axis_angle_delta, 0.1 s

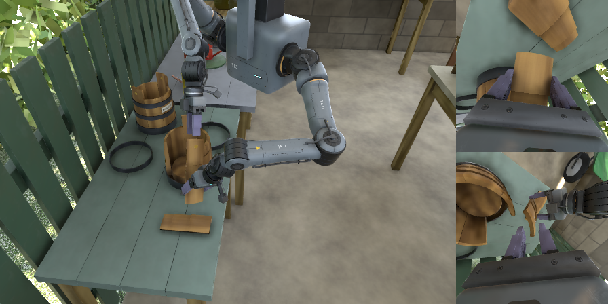R 463 97 288, 36 32 -88, 13 91 39, 30. L 539 176 113, 18 -55 -81, 91 -22 36, 74. Base. Camera 988 820 970, -52 -54 -66, -72 70 -1

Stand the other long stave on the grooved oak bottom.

right position: 0.1 0.0 0.0; rotation: -0.24 -0.40 0.89 5.0; gripper: 3.0
left position: 0.0 -0.1 -0.1; rotation: -0.30 0.60 0.74 3.3; gripper: 6.5
base: 0.0 0.0 0.0
